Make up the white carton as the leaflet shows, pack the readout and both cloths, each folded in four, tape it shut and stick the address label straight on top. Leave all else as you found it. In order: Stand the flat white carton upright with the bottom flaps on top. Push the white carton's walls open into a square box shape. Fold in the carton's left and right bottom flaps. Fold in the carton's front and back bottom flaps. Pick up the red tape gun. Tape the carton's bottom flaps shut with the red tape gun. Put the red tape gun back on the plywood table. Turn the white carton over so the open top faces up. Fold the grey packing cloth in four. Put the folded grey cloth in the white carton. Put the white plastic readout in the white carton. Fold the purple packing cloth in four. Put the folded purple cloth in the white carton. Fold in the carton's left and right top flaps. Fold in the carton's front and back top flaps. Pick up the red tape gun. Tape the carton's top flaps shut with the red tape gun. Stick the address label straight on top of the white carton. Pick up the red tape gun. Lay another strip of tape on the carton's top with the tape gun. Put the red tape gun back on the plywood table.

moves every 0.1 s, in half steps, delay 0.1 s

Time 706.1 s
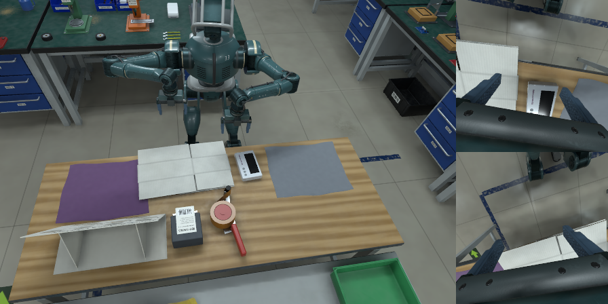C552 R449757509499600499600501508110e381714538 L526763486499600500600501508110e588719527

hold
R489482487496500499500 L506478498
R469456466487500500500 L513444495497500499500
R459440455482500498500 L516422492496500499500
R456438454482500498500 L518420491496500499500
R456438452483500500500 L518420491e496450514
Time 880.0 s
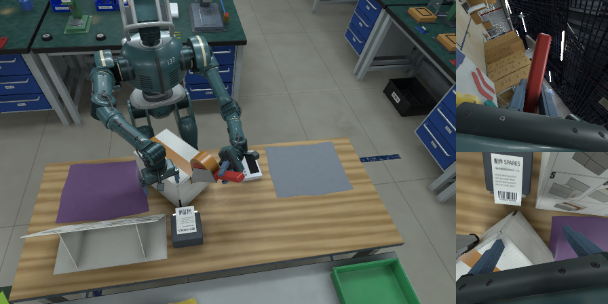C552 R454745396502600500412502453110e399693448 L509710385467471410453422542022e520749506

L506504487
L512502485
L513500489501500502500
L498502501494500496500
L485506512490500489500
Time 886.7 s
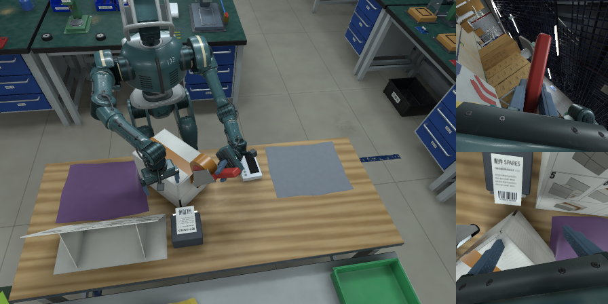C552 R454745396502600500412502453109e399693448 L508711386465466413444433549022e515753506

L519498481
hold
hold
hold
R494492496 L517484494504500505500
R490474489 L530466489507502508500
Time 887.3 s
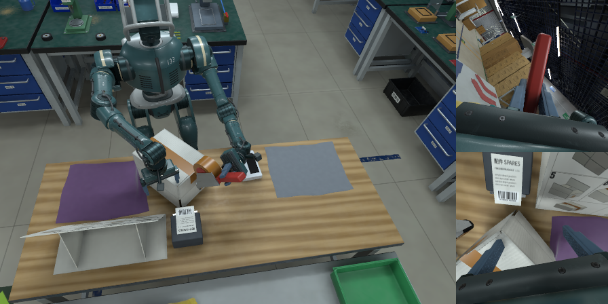C552 R454745396502600500412502453109e399693448 L511711383465467412446431548022e515749503

R489460487 L537456489507502508500
R488460491501502502500 L534458494507502508500
R484468503507510502500 L533460510507500508500
R481478517513518500500 L532466525507500508500
R476482523515524501500 L531468534508500510500
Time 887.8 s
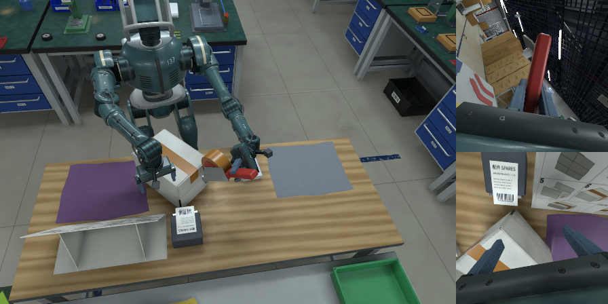C552 R451737395500600503410501456110e402691450 L520701382466470411451425544022e522740501

R477484525515524501500 L529466534508500510500
R481484524515522501500e482488498 L528466532508500510500
R481484524515522501500e485488499 L528470531509500507500e536486525
R484488521513520502500 L519492523516498498500e540480528
R486494515511514500500 L509518514524496489500e545468531
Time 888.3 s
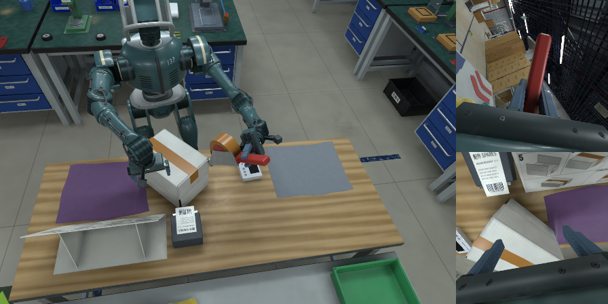C552 R445732401502599517403506477110e396688449 L528692392468474409457418539022e534737509

R490494514510512499500 L508530510527496486500e545460531
R490494514508512499500 L508532510529496486500e537462527
R490494514509512501500 L508532512529494486500e531462523
R490494514509512501500 L507530513529494486500
R490496514509512501500 L508530512529494486500
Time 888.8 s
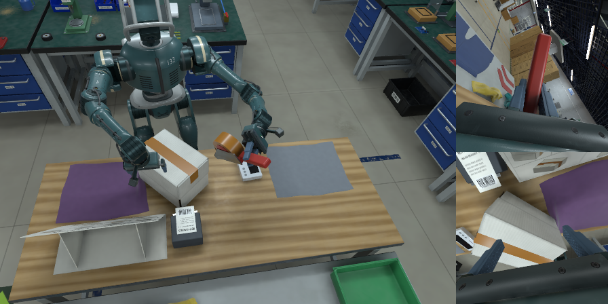C552 R442731405504596526401507490110e391687448 L531700395471501404444419516022e544728517

R490496514509512501500 L508530512529494486500
R490494514508514499500 L507530513529494486500
R490494514508514499500 L507530514529496486500
R490494514509512501500 L509530514529496486500
R493494515509512501500 L509530514527494486500
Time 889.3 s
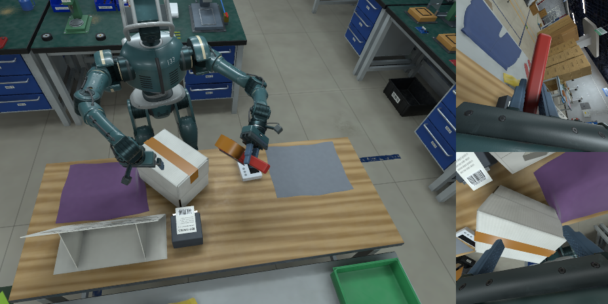C552 R439729409508594533400507504110e386687447 L533708398479530407431428493022e548720519

R493494515508512499500 L509530514527494486500
R490494514508512499500 L508528516529494486500
R490496514509512501500 L508528516529494486500
R490496514509512501500 L508528516529494486500
R490494514509512501500 L508528516529494486500
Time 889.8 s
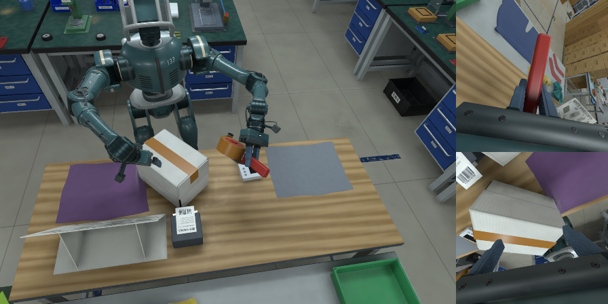C552 R437728413512591540401506516110e381687446 L536717402490555417422444472022e548714518

R490494514508512499500 L508526516529494486500
R492494513508512499500 L509526518529494486500
R492494513509514501500 L509526518528494484500
R492494513509514501500 L509528518528494484500
R489494512508512499500 L510526518527494486500
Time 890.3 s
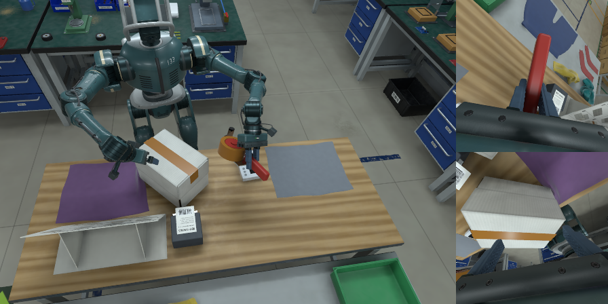C552 R435726416517587546404504528110e375687446 L538725407505575434417466455022e545709513

R490494514510512499500 L509524518527494486500
R492494513509512501500 L509524520529494486500
R492496513509512501500e482494504 L509524518529494486500
R491494512508512499500 L509522518527494486500
L504512511516496492500
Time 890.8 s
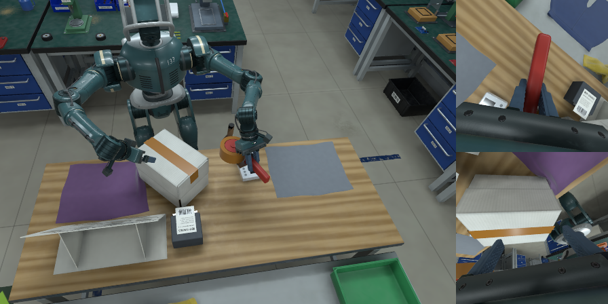C552 R432725420523583551408501540110e368687447 L541733411521587456417492445022e540705507

R497498503
R501500502 L501498502503500501500
hold
B501501500
B502504496
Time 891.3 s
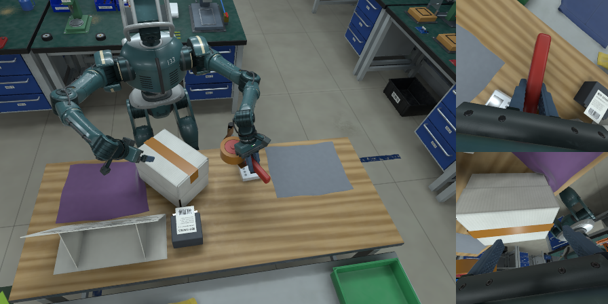C552 R431724421524582552409500542110e367687447 L542735413526589462417500444022e538704506

B506509490
B510515483
B515521477
B518526472
B520530468
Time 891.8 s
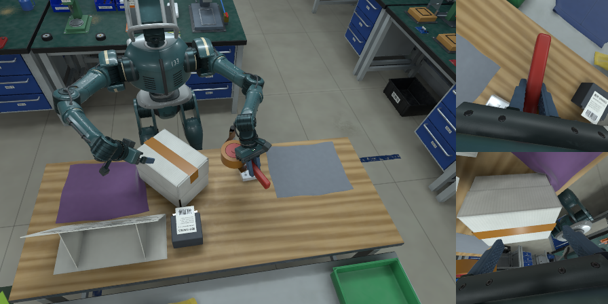C552 R432724419527582551411500546110e369687448 L542735406524589461415500448022e543704498

B522532465
L499498503 B523533464
B523533465
B521531467
B519528469
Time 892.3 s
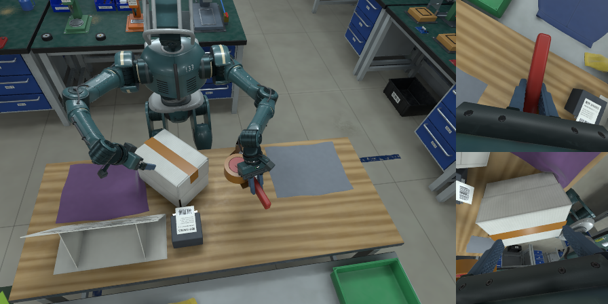C552 R435724413533582547418500558110e376687450 L543735385518589458409500459022e555704478

B516523474
B513519479
B509513485
B505507492
hold
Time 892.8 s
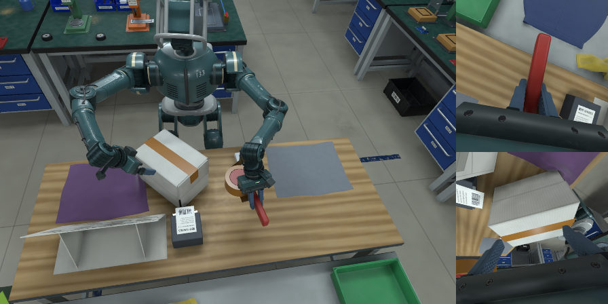C552 R437724409537582543424500565110e381687452 L541735371514589457405500468022e562704462

hold
hold
hold
hold
L499534498
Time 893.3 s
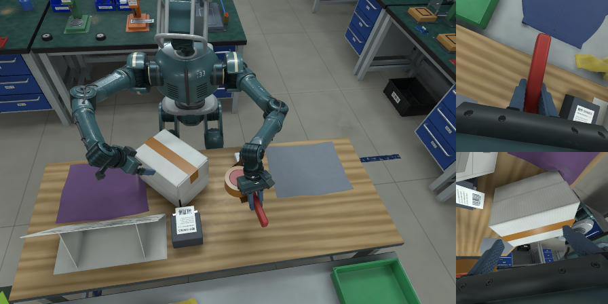C552 R436724409538582543424500565110e381687452 L541735371514589457405500468022e562704462

L499570496
L498586494
L499582496
L499582496
L499584496
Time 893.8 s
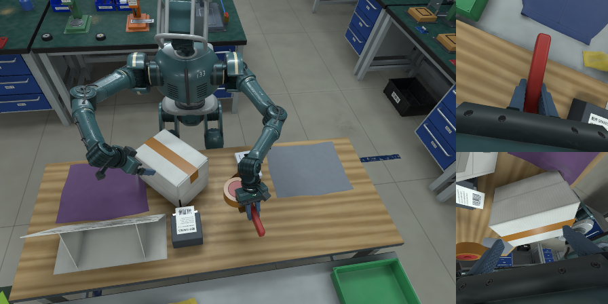C552 R436724409538582543424500565110e382687452 L540755369514589457405500468022e562712462

L499582496
L499580496
L499580496
L499578496
L499558496
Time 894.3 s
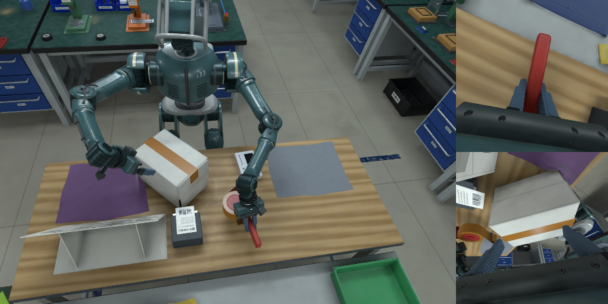C552 R437724409538582543424500565110e382687452 L540778368514589457405500468022e560723461

L499534498
L497524499
L499526498
L499526498
L500524500
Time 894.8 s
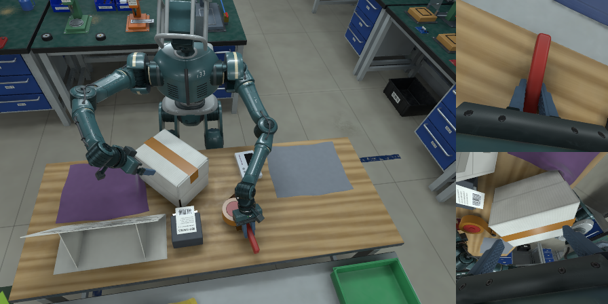C552 R436724409538582543424500565110e382687452 L540789366514589457405500468022e555728461

L498512501
hold
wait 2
L501498502
L499498504
hold
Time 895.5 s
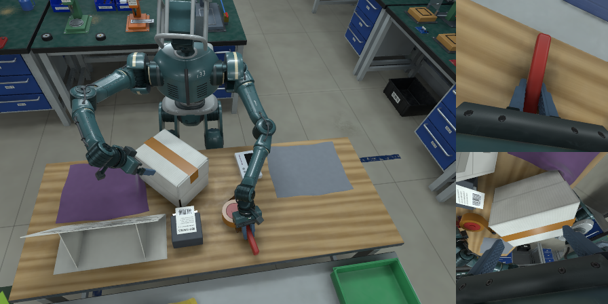C552 R436724409538582543424500565110e382687452 L540792366514589457405500468022e554730461

hold
hold
L499500503
L499502503
L499502503
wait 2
